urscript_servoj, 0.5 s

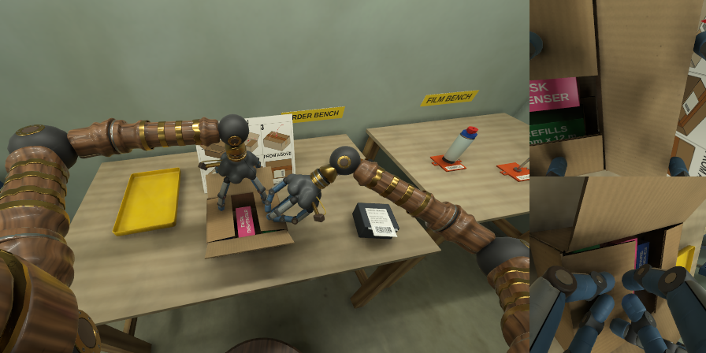R joints 44 64 -87 112 98 -70 -2, 540 54 134, -24 67 -71, 49 71 50, 19, tips 0 -18 179, 20 0 179, 0 20 179, -20 0 179. L joints 49 88 -94 120 73 -87 -44, 642 190 141, 21 6 -98, 41 90 14, 195, tips 0 110 179, 110 0 178, 0 -110 179, -110 0 179. Torso joints 262. Base. Head 9 45. Camera 118 14 729, 70 12 -71, 16 -99 0
servoj([0.7600, 1.1097, -1.5123, 1.9622, 1.7102, -1.2243, -0.0305]) # right
rq_move(231) # right
set_thumb([0.000, -0.018, 0.179]) # right
set_index([0.020, 0.000, 0.179]) # right
set_middle([0.000, 0.020, 0.179]) # right
set_ring([-0.020, 0.000, 0.179]) # right
servoj([0.8522, 1.5287, -1.6380, 2.0912, 1.2777, -1.5234, -0.7609]) # left
rq_move(0) # left
set_thumb([0.000, 0.110, 0.179]) # left
set_index([0.110, 0.000, 0.178]) # left
set_middle([0.000, -0.110, 0.179]) # left
set_ring([-0.110, 0.000, 0.179]) # left
set_torso([0.262])
set_base([0.000, 0.000, 0.0000])
set_head([0.1631, 0.7792])

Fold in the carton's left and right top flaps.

servoj([0.9677, 1.1095, -1.4944, 2.0864, 1.8215, -1.2916, -0.0842]) # right
rq_move(229) # right
set_thumb([0.000, -0.020, 0.179]) # right
servoj([0.8369, 1.5312, -1.6555, 2.0876, 1.2604, -1.5266, -0.7423]) # left
set_index([0.107, -0.002, 0.180]) # left
set_torso([0.261])
set_base([0.000, 0.000, -0.0004])
